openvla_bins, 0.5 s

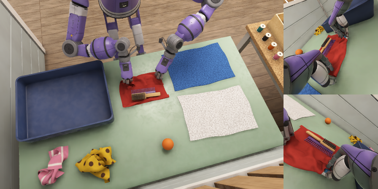R -72 -91 1124, 0 37 93, 11 92 -37, 9, tips 14 29 125, 21 53 126, 3 53 126, -12 49 121. L 109 -130 1155, -1 37 93, 51 -80 32, 21, tips 15 -29 125, 21 -64 126, 4 -65 125, -13 -65 122. Base. Camera 1040, 1 -37 -93

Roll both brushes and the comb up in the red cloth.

128 128 128 128 128 128 0 129 136 126 128 126 127 128 128 128 128 128 128 128 128 128 128 128 128 57 128 128 128 128 128 128 128 128 128 128 128 128 128 128 128
